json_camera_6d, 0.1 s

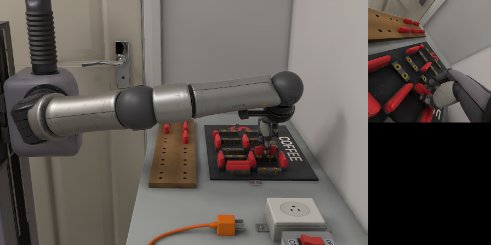R 190 60 1052, 1 93 36, -2 -36 93, 8, tips 12 27 104, 19 48 105, 6 48 105, -8 36 47. Base. Camera 426, 0 -94 -33
{"arm": {"position": [0.190, 0.060, 1.052], "rotation": [-1.000, 0.013, -0.017, -0.020, -0.363, 0.932], "gripper": 0.008, "thumb": [0.012, 0.027, 0.104], "index": [0.019, 0.048, 0.105], "middle": [0.006, 0.048, 0.105], "ring": [-0.008, 0.036, 0.047]}, "base": [0.000, 0.000, 0.000]}

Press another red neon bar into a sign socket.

{"arm": {"position": [0.190, 0.078, 1.058], "rotation": [-0.999, 0.018, -0.033, -0.037, -0.364, 0.931], "gripper": 0.000, "thumb": [0.014, 0.054, 0.092], "index": [0.017, 0.034, 0.100], "middle": [0.005, 0.035, 0.098], "ring": [-0.008, 0.035, 0.047]}, "base": [0.000, 0.000, 0.000]}
